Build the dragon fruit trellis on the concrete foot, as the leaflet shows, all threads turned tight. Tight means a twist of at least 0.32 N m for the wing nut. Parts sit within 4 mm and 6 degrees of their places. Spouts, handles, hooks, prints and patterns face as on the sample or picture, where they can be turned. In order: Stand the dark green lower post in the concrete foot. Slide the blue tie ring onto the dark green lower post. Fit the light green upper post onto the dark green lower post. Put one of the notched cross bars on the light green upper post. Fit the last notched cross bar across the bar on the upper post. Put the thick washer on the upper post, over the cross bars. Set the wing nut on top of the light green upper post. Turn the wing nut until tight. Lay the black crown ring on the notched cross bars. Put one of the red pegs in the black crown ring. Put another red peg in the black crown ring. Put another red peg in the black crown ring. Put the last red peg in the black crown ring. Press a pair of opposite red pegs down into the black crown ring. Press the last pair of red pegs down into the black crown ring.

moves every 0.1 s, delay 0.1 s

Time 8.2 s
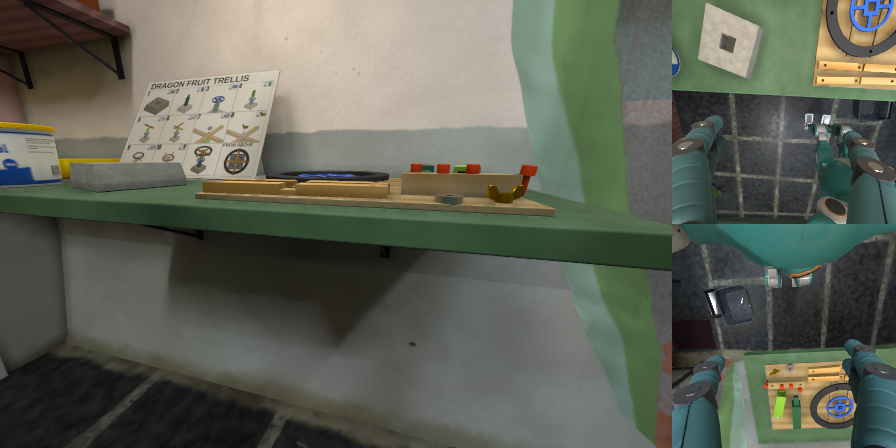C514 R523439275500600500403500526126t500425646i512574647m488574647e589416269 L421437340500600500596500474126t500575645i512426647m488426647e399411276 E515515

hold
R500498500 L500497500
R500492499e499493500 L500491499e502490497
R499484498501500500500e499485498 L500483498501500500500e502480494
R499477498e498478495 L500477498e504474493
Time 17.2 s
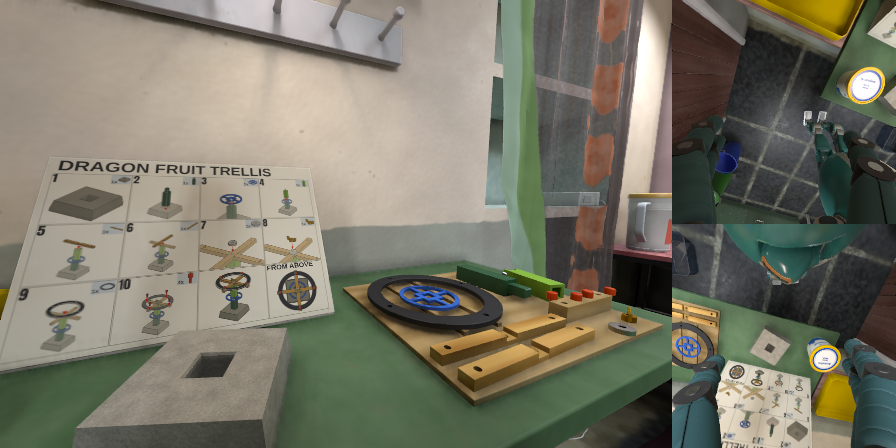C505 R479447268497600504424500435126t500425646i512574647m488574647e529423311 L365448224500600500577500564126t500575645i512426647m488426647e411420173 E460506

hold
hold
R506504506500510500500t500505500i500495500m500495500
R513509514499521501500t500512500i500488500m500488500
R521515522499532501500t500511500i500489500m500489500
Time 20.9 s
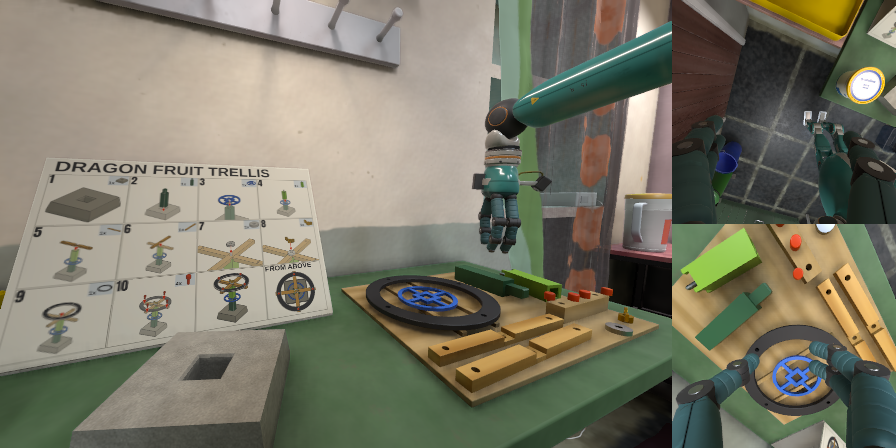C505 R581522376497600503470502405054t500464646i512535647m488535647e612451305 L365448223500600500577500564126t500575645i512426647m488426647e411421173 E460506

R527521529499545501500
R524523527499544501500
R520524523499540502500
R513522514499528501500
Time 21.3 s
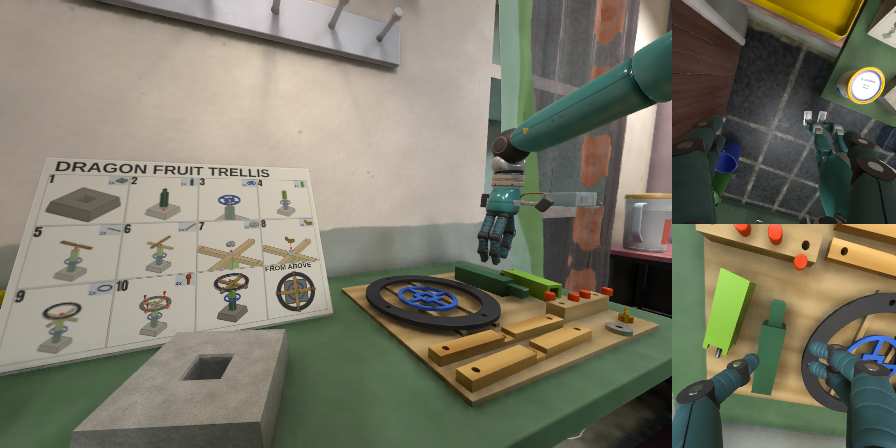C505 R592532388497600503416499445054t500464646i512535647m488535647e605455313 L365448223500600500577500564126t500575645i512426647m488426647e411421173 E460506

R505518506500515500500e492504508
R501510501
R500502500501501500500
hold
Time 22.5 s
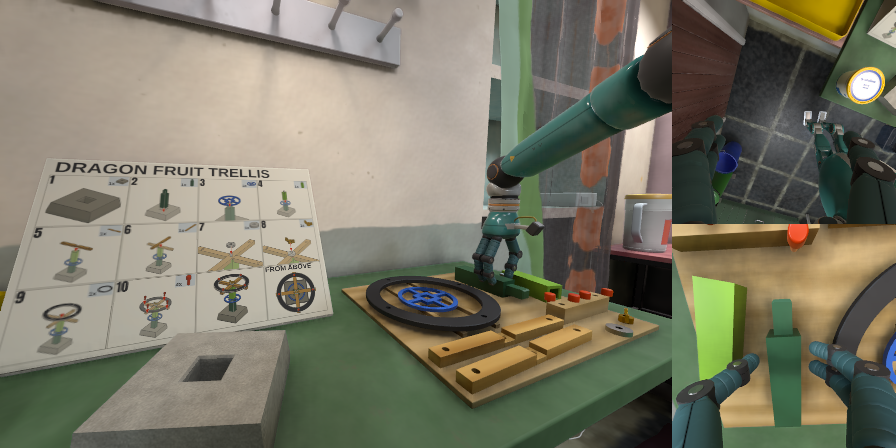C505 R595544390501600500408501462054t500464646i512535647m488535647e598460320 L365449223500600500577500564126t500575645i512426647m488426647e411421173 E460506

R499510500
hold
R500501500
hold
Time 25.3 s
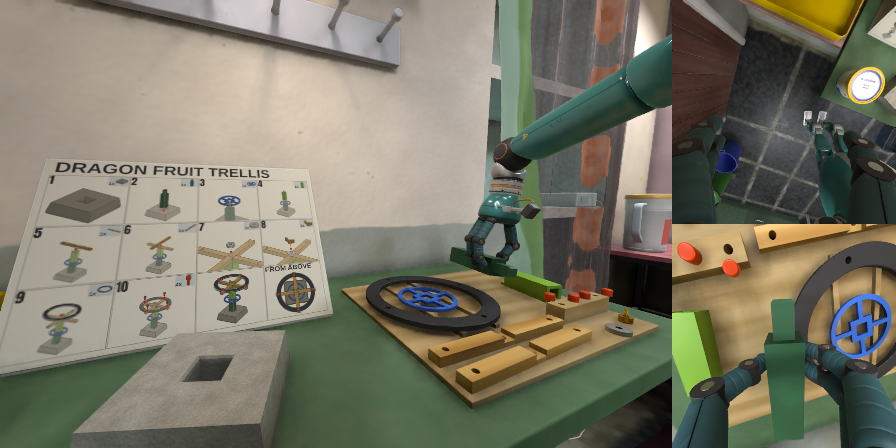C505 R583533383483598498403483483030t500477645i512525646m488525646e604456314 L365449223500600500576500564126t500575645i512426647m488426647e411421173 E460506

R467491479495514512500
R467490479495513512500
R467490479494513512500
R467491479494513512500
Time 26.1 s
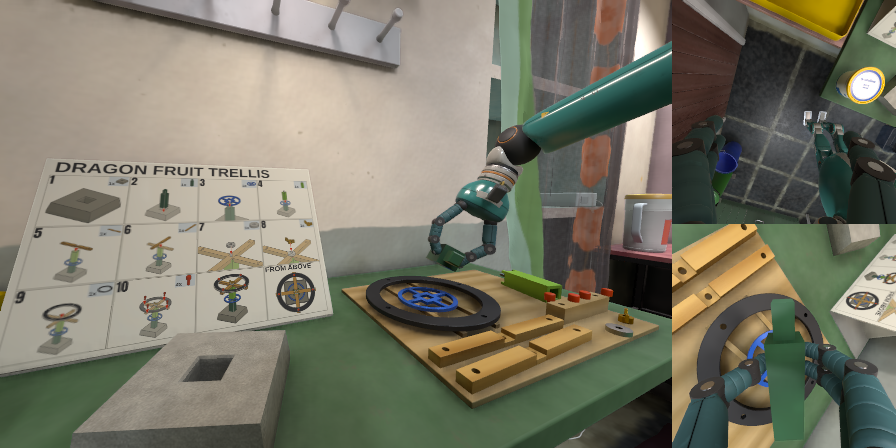C505 R553525364448586496417451528030t500477645i512525646m488525646e614451303 L365449223500600500577500564126t500575645i512426647m488426647e411421173 E460506

R466490479491511512500
R467490479490511512500
R467492479490511511500
R467492479489510511500
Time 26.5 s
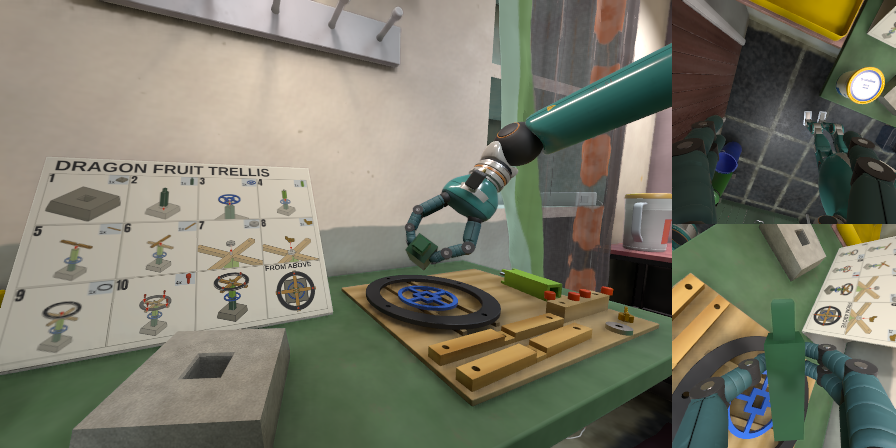C505 R537520355433574495434444549030t500477645i512525646m488525646e617451300 L365448223500600500576500564126t500575645i512426647m488426647e411420173 E460506

R467491479489509512500
R466491479489509512500
R466492479488509511500
R467492479488508511500
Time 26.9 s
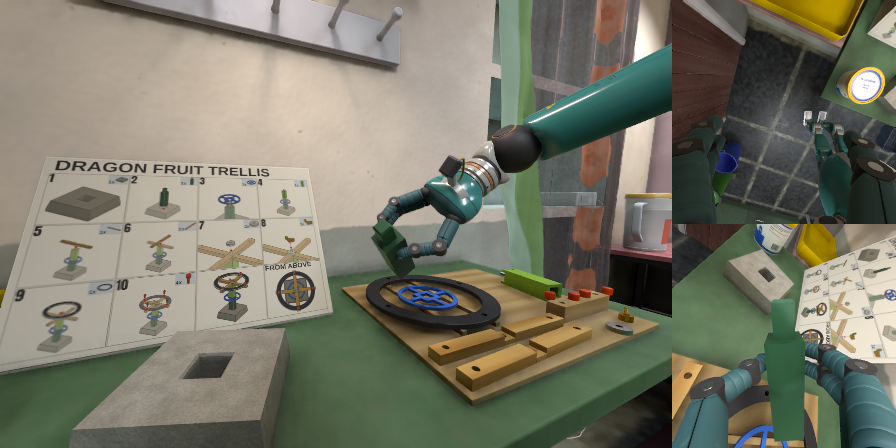C505 R522516345421561495452444568030t500477645i512525646m488525646e617451300 L365448223500600500577500564126t500575645i512426647m488426647e411420173 E460506

R466492479487508512500
R465492479487507512500
R465493479487506512500
R465493478487506512500
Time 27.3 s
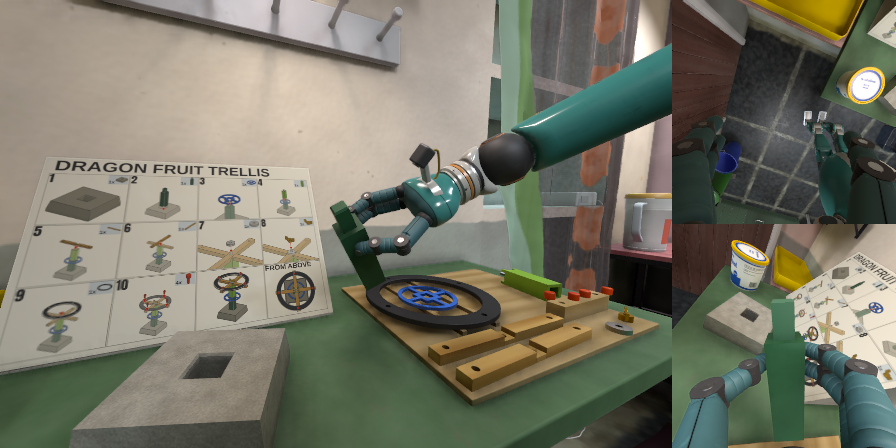C505 R506512336411545494470452583030t500477645i512525646m488525646e615452303 L365448223500600500577500564126t500575645i512426647m488426647e411420173 E460506

R468493480487505511500
R470494482488504510500
R471495483488504510500
R469496482487504510500
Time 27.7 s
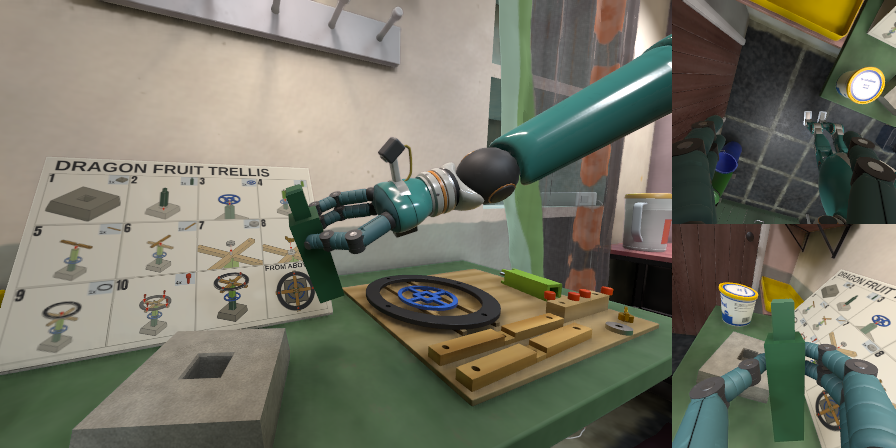C505 R492510327405530493483466592030t500477645i512525646m488525646e609453309 L365448223500600500577500564126t500575645i512426647m488426647e411420173 E460506

R467498481486504510500
R466499480486503511500
R466502480486503511500
R467506482486502511500
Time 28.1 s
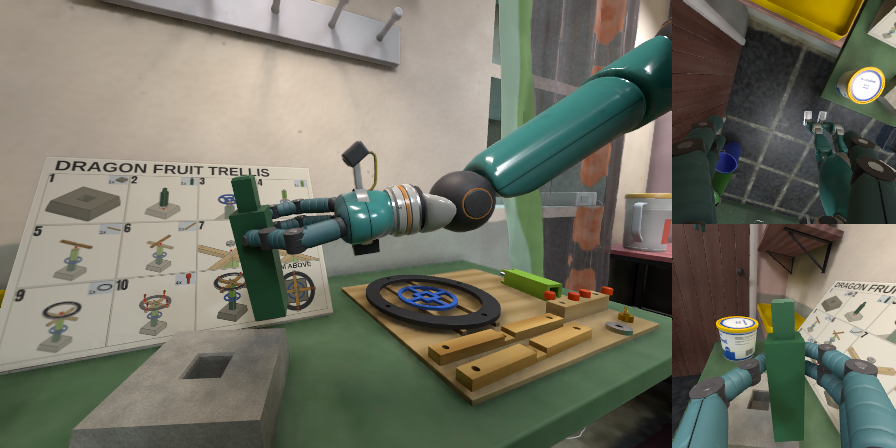C505 R477509318401513493491485598030t500477645i512525646m488525646e599457319 L365448223500600500577500564126t500575645i512426647m488426647e411420173 E460506

R473510485488501509500
R485513491492501506500t500531486i500473490m500473490
R494511496496501503500
R499506499
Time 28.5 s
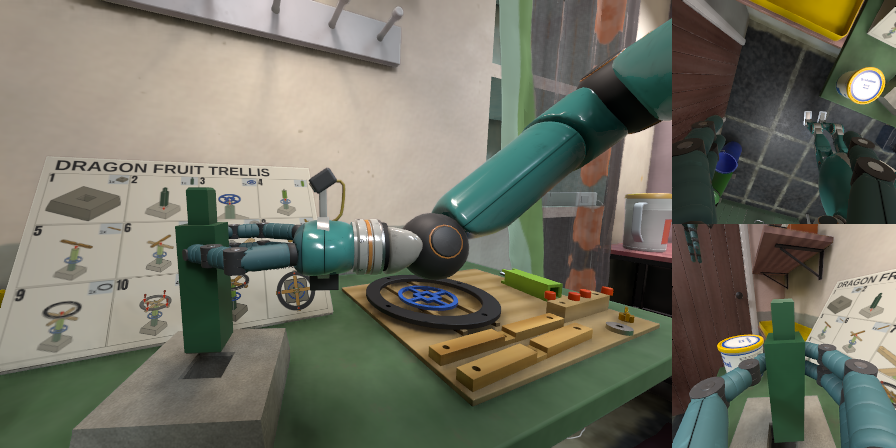C505 R468513312400501494494499600030t500477645i512525646m488525646e586467327 L365448223500600500577500564126t500575645i512426647m488426647e411420173 E460506

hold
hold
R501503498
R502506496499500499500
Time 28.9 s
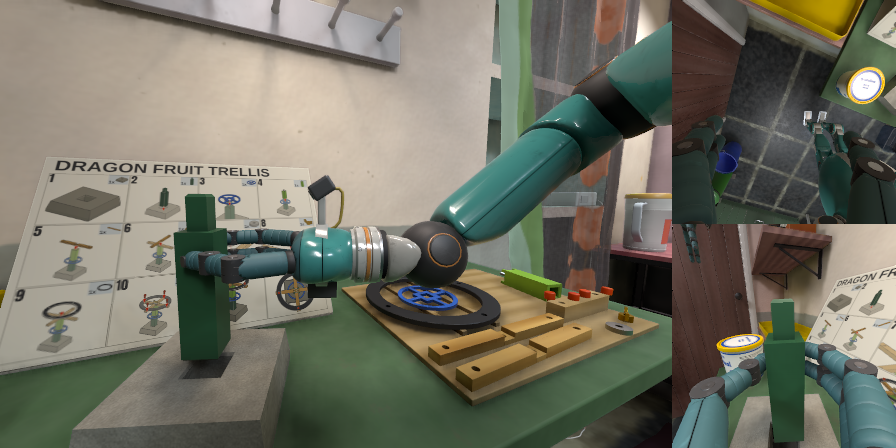C505 R468514312400500494494500600030t500477645i512525646m488525646e585469328 L365448223500600500577500564126t500575645i512426647m488426647e411420173 E460506

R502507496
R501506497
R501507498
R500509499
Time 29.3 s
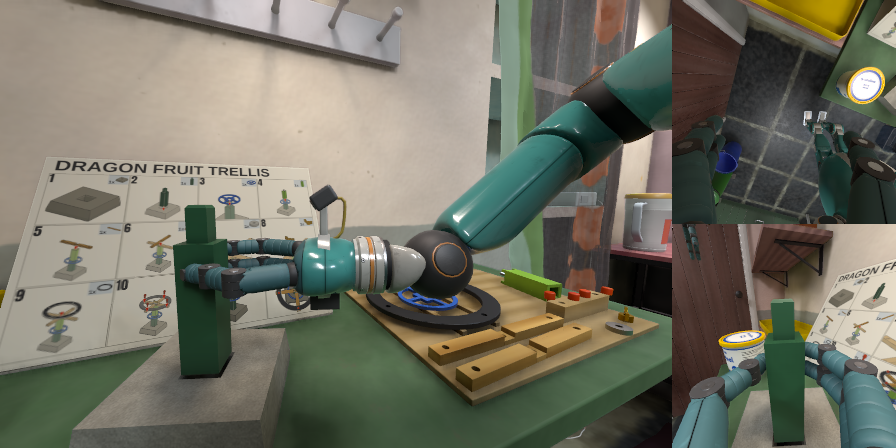C505 R468517310400501494494501600030t500477645i512525646m488525646e584470328 L365448223500600500576500564126t500575645i512426647m488426647e411420173 E460506

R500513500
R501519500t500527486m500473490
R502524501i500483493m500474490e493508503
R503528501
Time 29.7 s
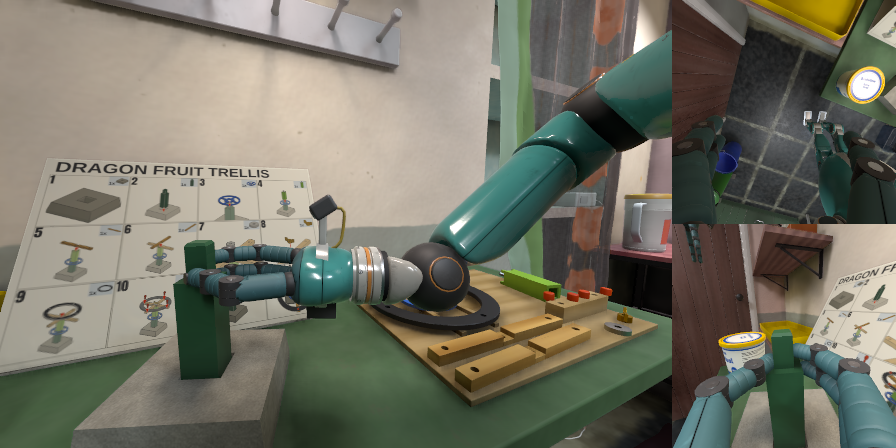C505 R468518310400497494494500600018t500484643i512515644m488523646e583473329 L365448223500600500577500564126t500575645i512426647m488426647e411421174 E460506

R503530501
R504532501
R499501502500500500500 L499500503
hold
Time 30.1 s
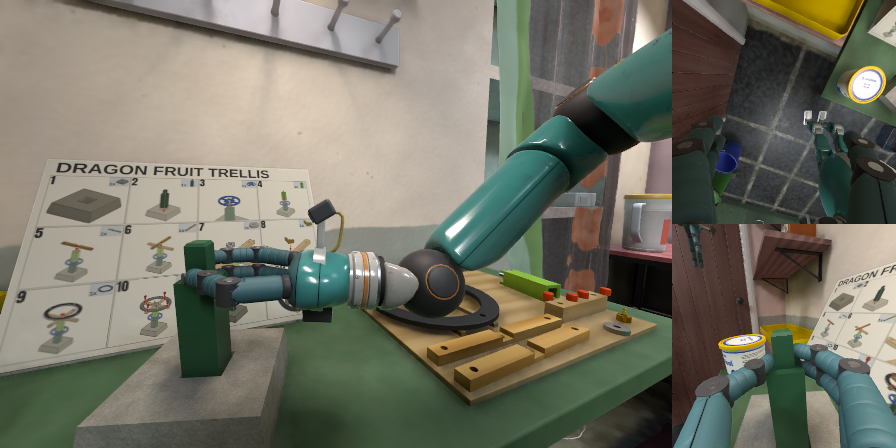C505 R467518311400495494494502600018t500484643i512515644m488524647e581474330 L365449224500600499577500564126t500575645i512426647m488426647e411421174 E460506

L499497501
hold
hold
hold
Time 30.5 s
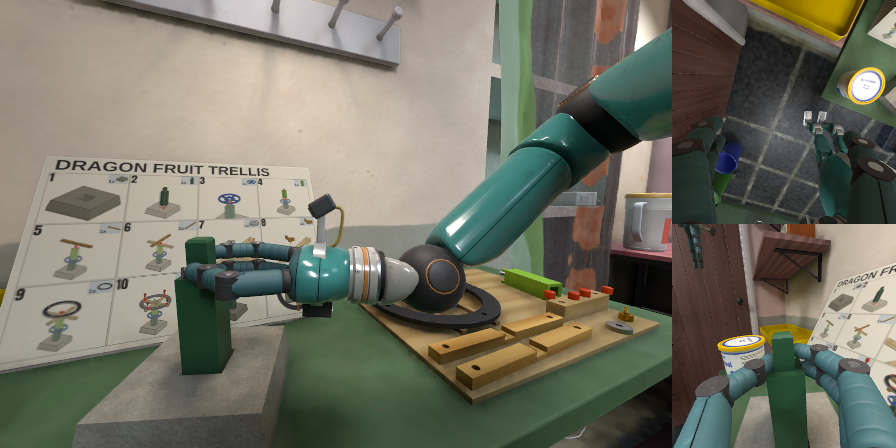C505 R467517311400495494494501600018t500484643i512515644m488524647e582473329 L365448223500600500577500564126t500575645i512426647m488426647e411420174 E460506

Rt500522489i500485494m500477492
Rt500510496i500493498m500490497
Rt500499500i500501500m500501500
Rt500498500i500502500m500502500
Rt500497500i500503500m500503500
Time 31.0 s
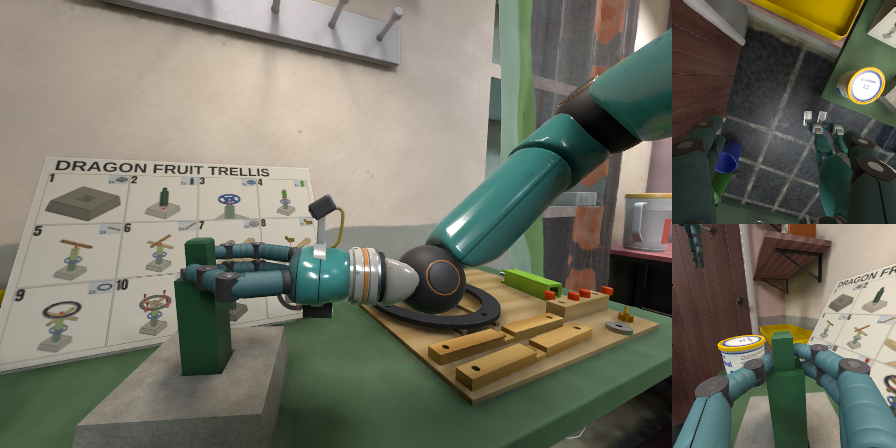C505 R467517311400495494494501600020t500483644i512516645m488525647e582473329 L365448223500600500577500564126t500575645i512426647m488426647e411420173 E460506

Rt500496500i500504500m500504500
Rt500486501i500512501m500509500
Rt500480502i500514502m500509500
Rt500478502i500512502m500505500
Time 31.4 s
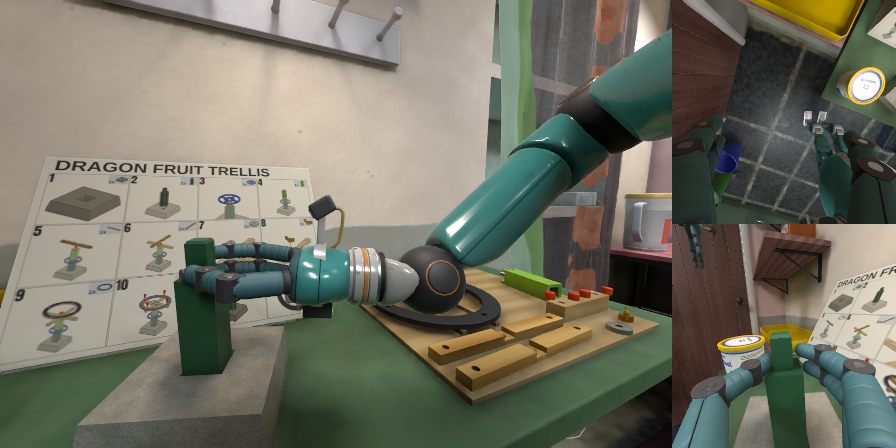C505 R467517311400495494494501600029t500479644i512522645m488530647e582473329 L365448223500600500577500564126t500575645i512426647m488426647e411420173 E460506

Rt500489501i500507501
Rt500499500i500504500
Rt500503500
Rt500503500 L500501500
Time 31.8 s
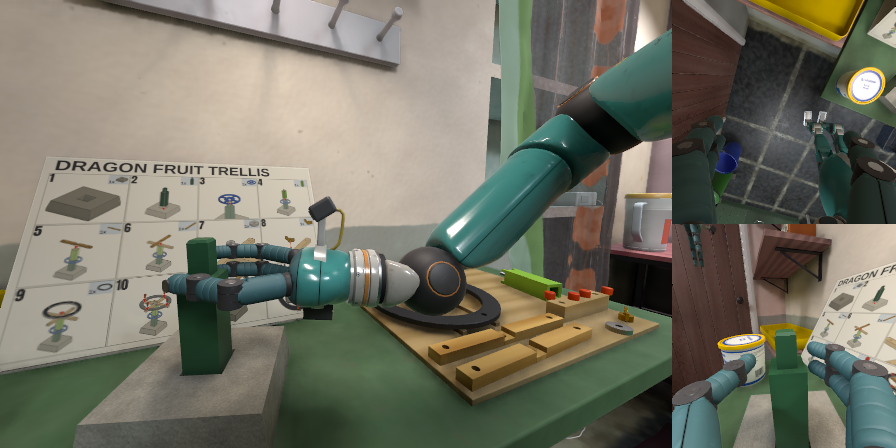C505 R467518311400495494494501600056t500461646i512534647m488535647e582473329 L365448223500600500577500564126t500575645i512426647m488426647e411420173 E460506

Rt500502500
hold
hold
hold
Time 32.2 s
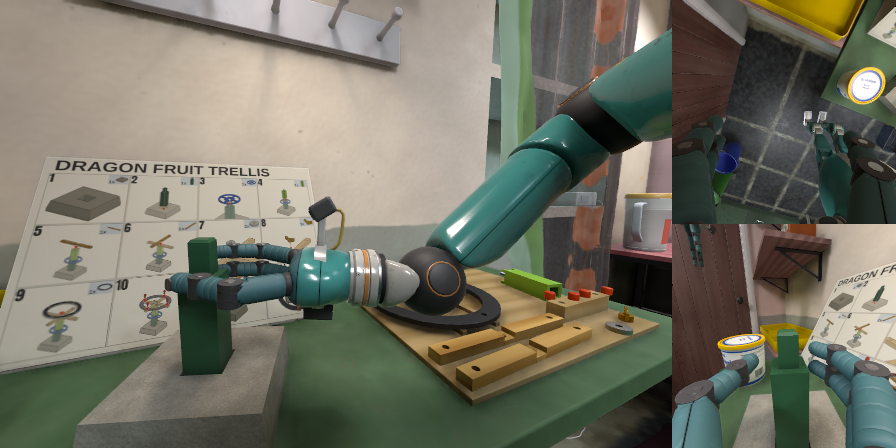C505 R467518311400495494494501600054t500464646i512535646m488535647e582473329 L365448223500600500577500564126t500575645i512426647m488426647e411420173 E460506

hold
hold
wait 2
R510501501t500494500i500507500m500507500
R520502501500500499500t500485500i500515500m500515500
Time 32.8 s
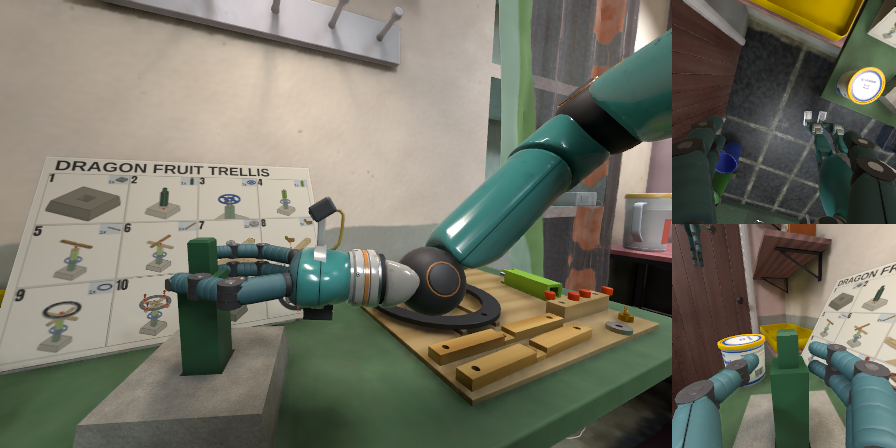C505 R467518311400495494494501600054t500464646i512535646m488535647e582473329 L365448223500600500577500564126t500575645i512426647m488426647e411420173 E460506

R526502501503500497500t500478500i500522500m500522500
R527501502507500494500t500473500i500524500m500526500
R525502507510500491500t500475500i500525500m500524500
R523503512513499489500t500485500m500517499
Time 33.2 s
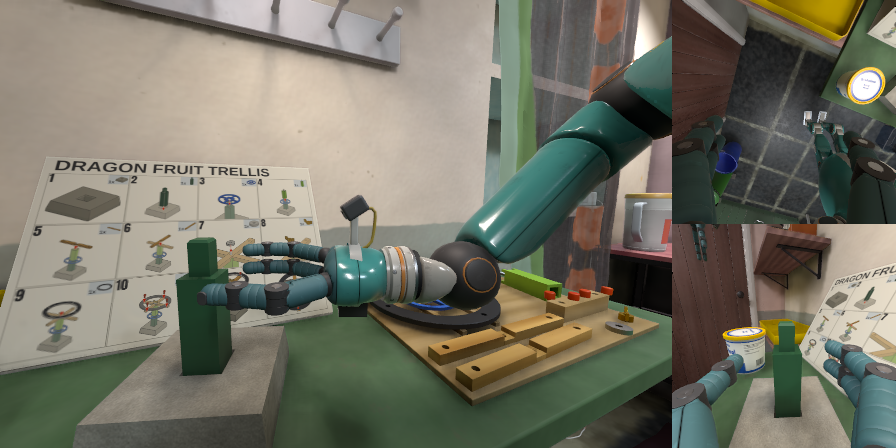C505 R477518311400500495495496600098t500441646i512556647m488557648e591469325 L365448223500600500577500564126t500575645i512426647m488426647e411420173 E460506

R522503516514498488500t500493499m500508499
R521504518514498488500
R519504518513498488500
R519504518513497488500
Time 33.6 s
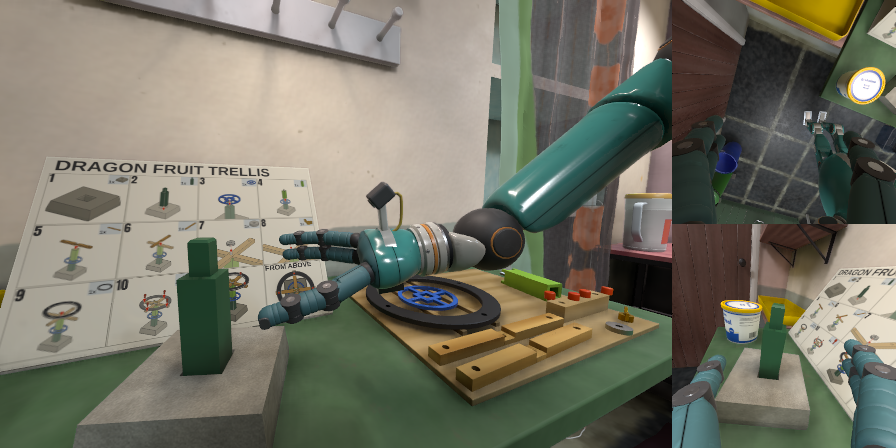C505 R487520318402519494490477597126t500426646i512573647m488573647e601460318 L365448223500600500577500564126t500575645i512426647m488426647e411420173 E460506

R520504518513496488500
R520505518513496488500
R519505518512495488500
R518505517511495488500
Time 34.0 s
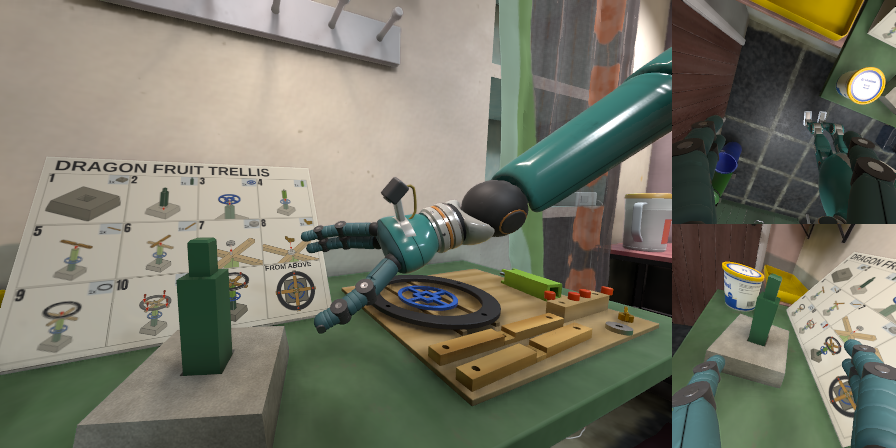C505 R496523326407537495479460589126t500425645i512573647m488573647e607455312 L365449223500600500577500564126t500575645i512426647m488426647e411420173 E460506

R517505516511494488500
R518505517512494488500
R519505518511493488500
R520505518511492488500
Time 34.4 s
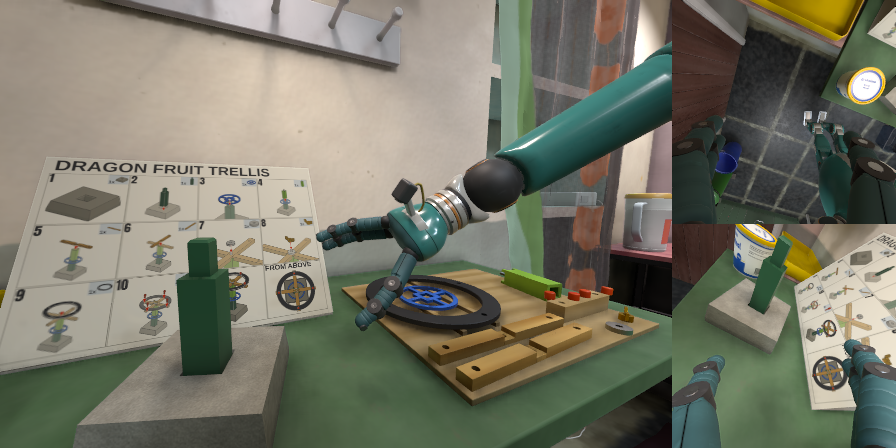C505 R504525334415553496465450579126t500425645i512573647m488573647e610453309 L365449223500600500577500564126t500575645i512426647m488426647e411420173 E460506

R520506518511492487500
R520506519511492487500
R520505519511491487500
R520505518510490487500
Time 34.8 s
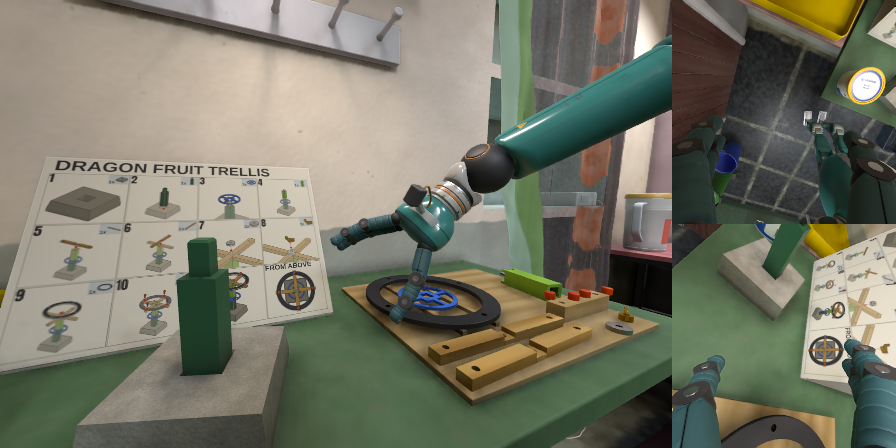C505 R513527342427568496446446565126t500425645i512573647m488573647e611452308 L365449223500600500577500564126t500575645i512426647m488426647e411420173 E460506

R518505518509490488500
R518505518509490488500
R519505519509490487500
R519505518508489487500e491497506
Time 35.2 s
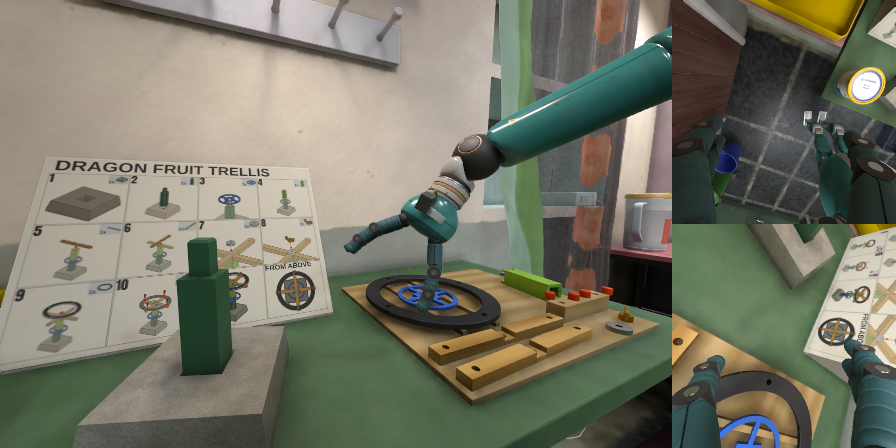C505 R522530350442581497427450547126t500425645i512573647m488573647e609452309 L365449223500600500577500564126t500575645i512426647m488426647e411420173 E460506

R518505518507489488500e490496507
R518504519506489488500
R519507518506488487500
R519505518506488487500
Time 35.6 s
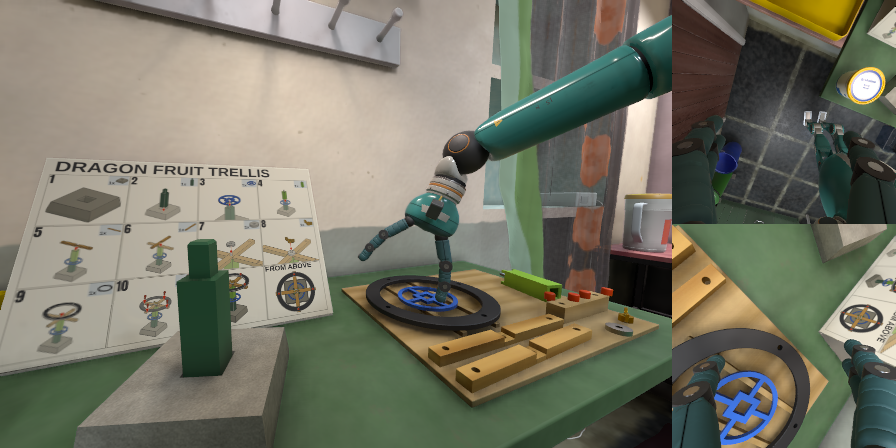C505 R531533359458591498413461528126t500425645i512573647m488573647e605451312 L365449223500600500577500564126t500575645i512426647m488426647e411421173 E460506

R519505518505488487500
R519505519504487487500
R518506518504487488500
R517507518504487488500
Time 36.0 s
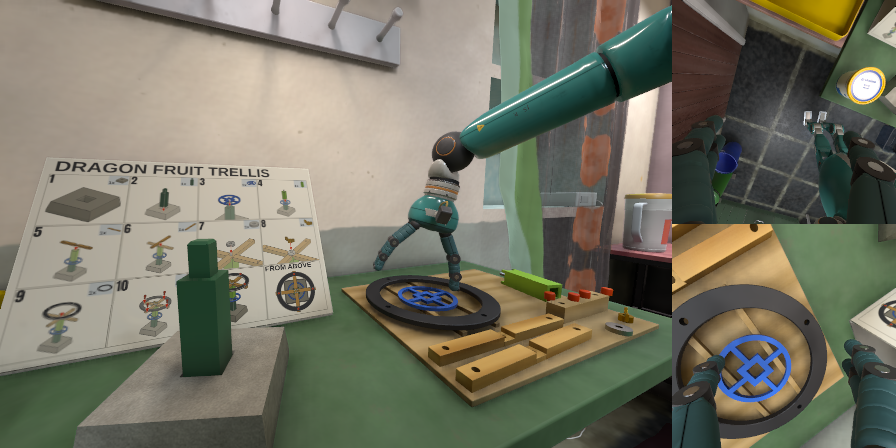C505 R540535367477597499403477507126t500425645i512573647m488573647e600451316 L365449223500600500577500564126t500575645i512426647m488426647e411421173 E460506

R516510517503488488500
R513513514502489488500
R509515509501491491500
R504515504501495494500
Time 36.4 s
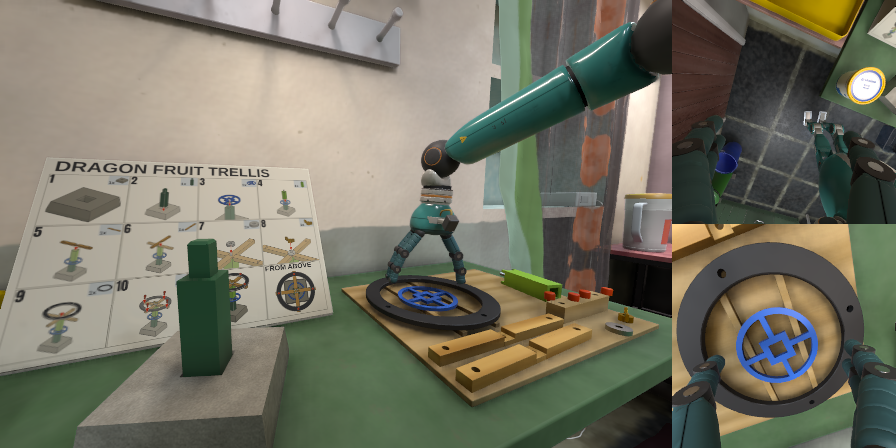C505 R547540374495600500401495488126t500425645i512573647m488573647e594453320 L365449223500600500577500564126t500575645i512426647m488426647e411421173 E460506

R502511501501498497500
hold
hold
R498505499499499500500
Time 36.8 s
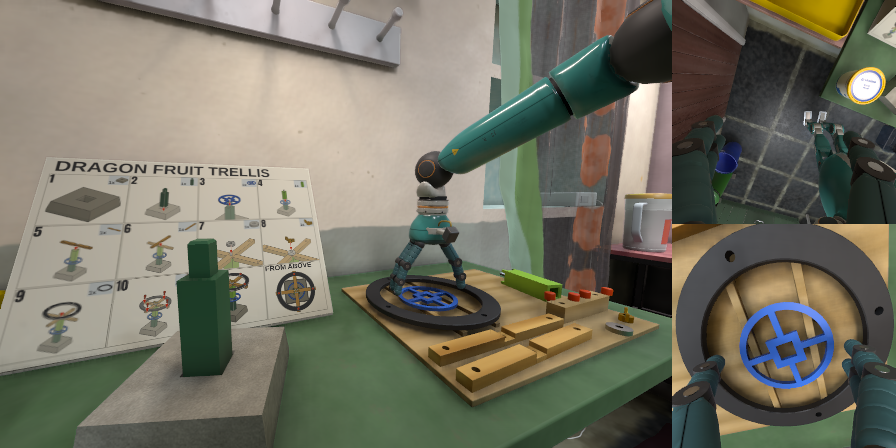C505 R549544375500600501401500483126t500425645i512573647m488573647e591454322 L365449223500600500577500564126t500575645i512426647m488426647e411421173 E460506

R497510499498498500500
R498512500
R500511500
hold
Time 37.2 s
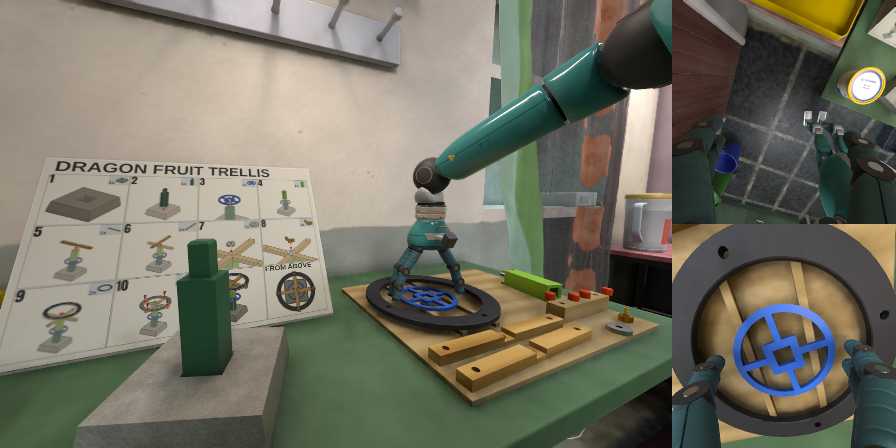C505 R548548375500600499402500481126t500425645i512573647m488573647e589455323 L365449223500600500577500564126t500575645i512426647m488426647e411421173 E460506

R500502500
hold
hold
Rt500505500i500496500m500496500
hold
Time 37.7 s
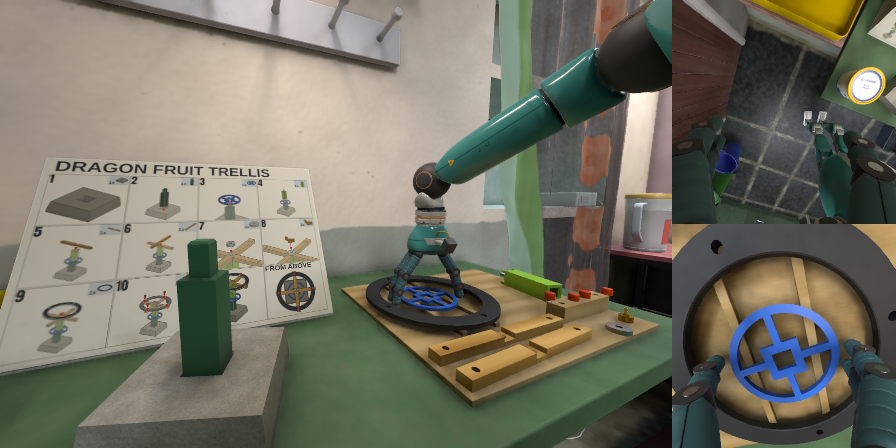C505 R548549375500600499402500481126t500428646i512571647m488571647e589456324 L365449223500600500577500564126t500575645i512426647m488426647e411421173 E460506

Rt500505500i500496500m500496500
Rt500504500i500496500m500496500
Rt500504500m500496500
Ri500497500m500496500
Rt500503500i500497500m500497500
Rt500499500i500497499m500500499
Rt500498500i500497499m500502499
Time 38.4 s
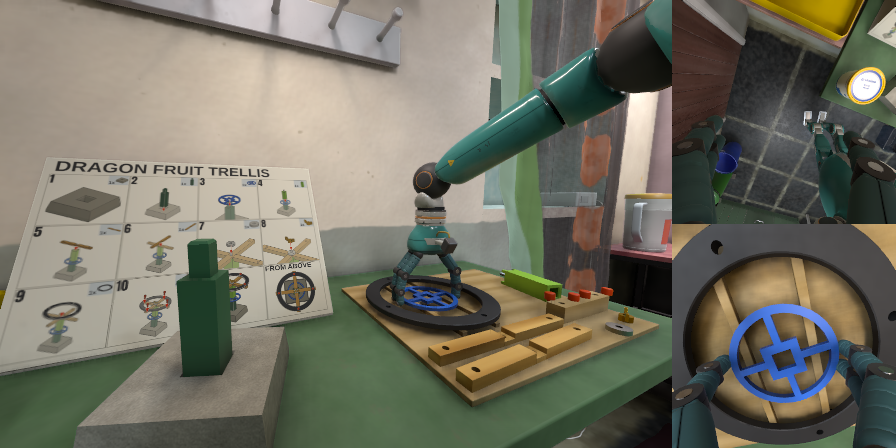C505 R548549375500600499402500481114t500434645i512565647m488565647e589456324 L365449223500600500577500564126t500575645i512426647m488426647e411421173 E460506

Rt500504501i500499500m500498500
Rt500510502i500497502m500494502
Rt500514502i500494502m500490502
Rt500511502i500491502
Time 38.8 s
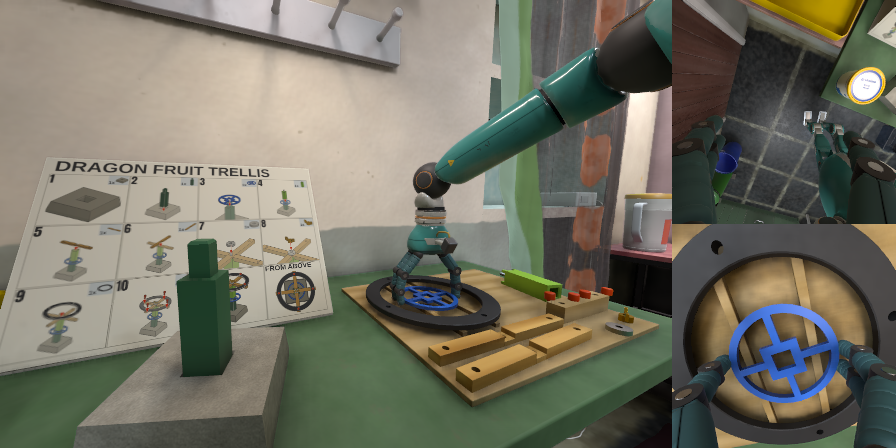C505 R548549375500600499402500481113t500435646i512564647m488564647e589456324 L365449223500600500577500564126t500575645i512426647m488426647e411421173 E460506

Rt500511502i500490502m500490502
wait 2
R500490500500499500500
R498479498500497500500e504489495
R489471491500493501500
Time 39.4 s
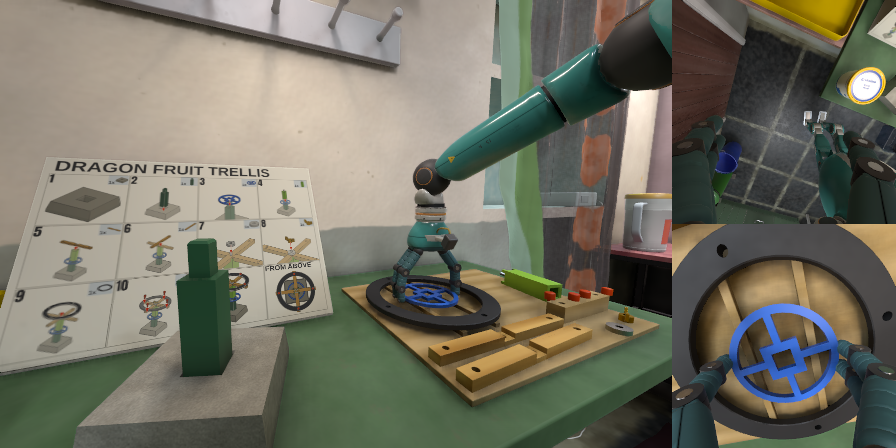C505 R548546375500600500402500480111t500435646i512563647m488563647e589455323 L365449223500600500577500564126t500575645i512426647m488426647e411421173 E460506

R478468483500488500500
R470471477500485500500
R465475474500485500500
R463478472500485500500
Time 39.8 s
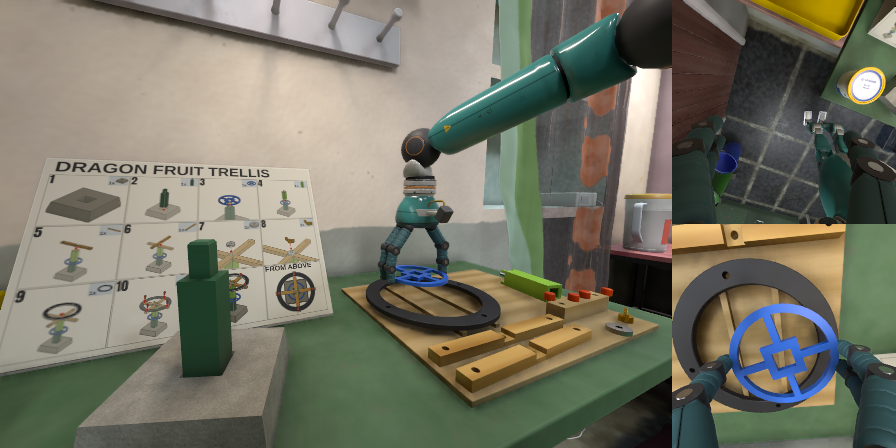C505 R538534367500600500407500462111t500435646i512563647m488563647e591450321 L365449223500600500577500564126t500575645i512426647m488426647e411421173 E460506

R462478471500486500500
R463478472500486500500
R463477472500485500500e482489504
R462477471499485500500e480486503
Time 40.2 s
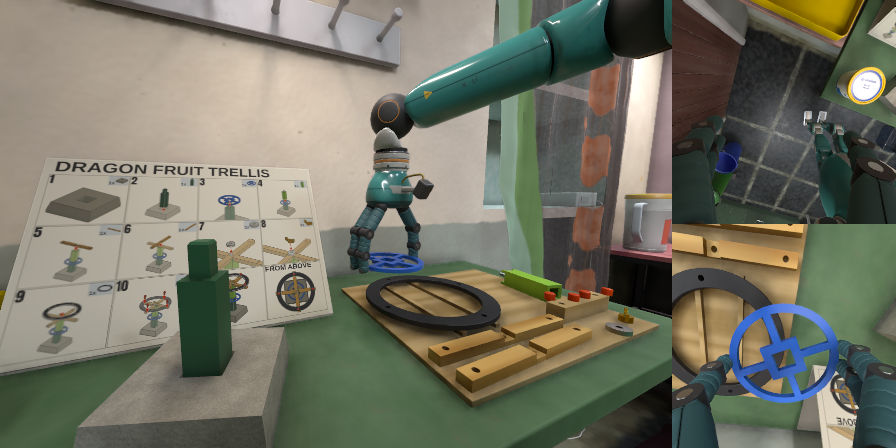C505 R521524355500600501418500443111t500435646i512563647m488563647e587447322 L365449223500600500577500564126t500575645i512426647m488426647e411421173 E460506

R463477472499486500500
R462477471500485500500
R462478471500485500500
R463479471500486500500
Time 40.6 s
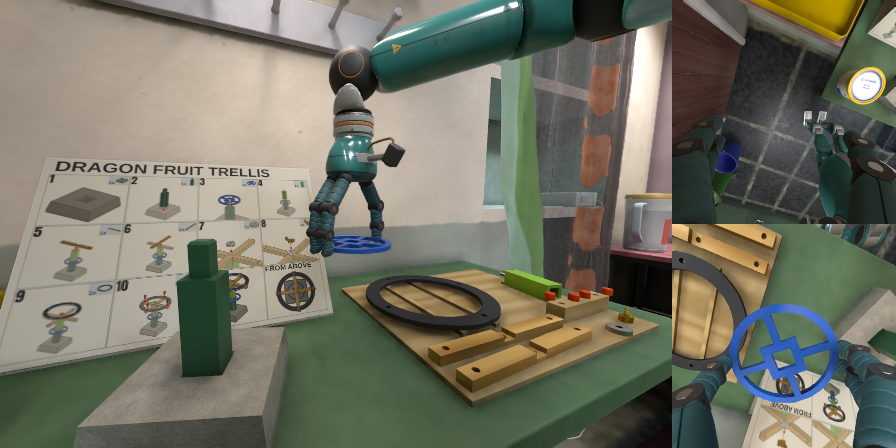C505 R504513342500600501433500425111t500435646i512563647m488563647e577441323 L365449223500600500577500564126t500575645i512426647m488426647e411421173 E460506

R462479471500485500500
R462480471499485500500
R461481471499486500500e465487497
R461484470500486500500e462487495
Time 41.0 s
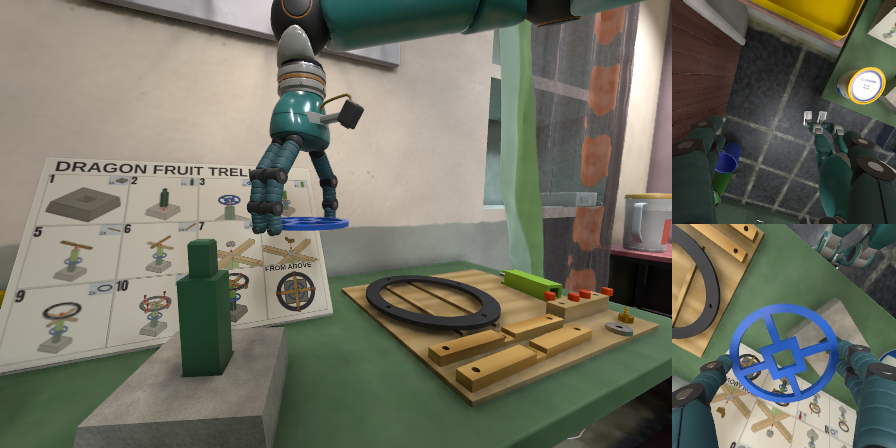C505 R488504329500600500452500412111t500435646i512563647m488563647e563437324 L365449223500600499576500564126t500575645i512426647m488426647e411421173 E460506

R460488470500486501500
R461498471500486500500
R466503475500487500500
R478510483500491501500
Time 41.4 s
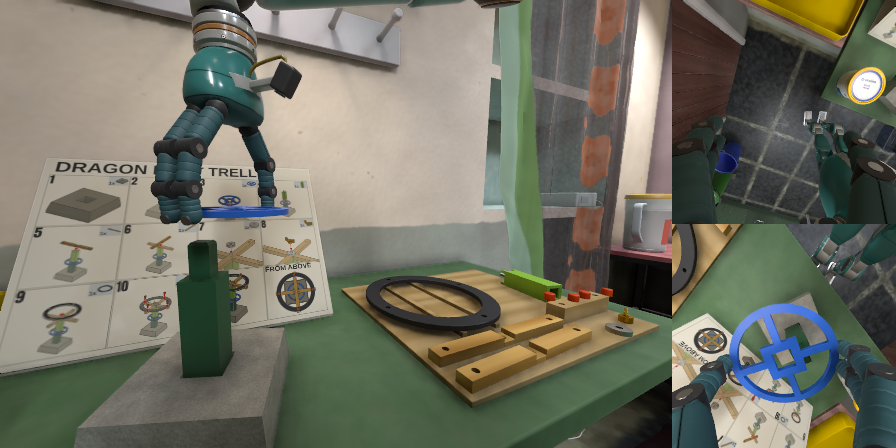C505 R470501316501600500472501404111t500435646i512563647m488563647e546433322 L365449223500600500577500564126t500575645i512426647m488426647e411421173 E460506

R490514492500495501500
R497509498
R499503500
hold
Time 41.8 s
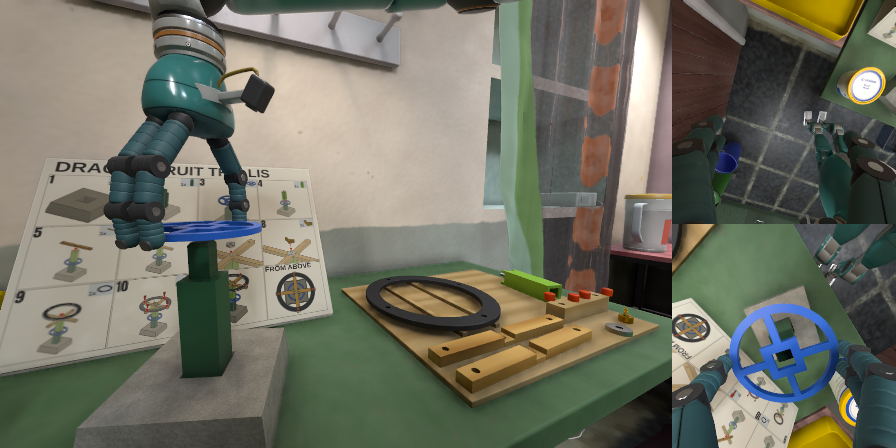C505 R466505313500600500478500402111t500435646i512563647m488563647e539435322 L365449223500600500577500564126t500575645i512426647m488426647e411421173 E460506

hold
R500503500500499499500
R500505501500498498500
R500506501
R500507500
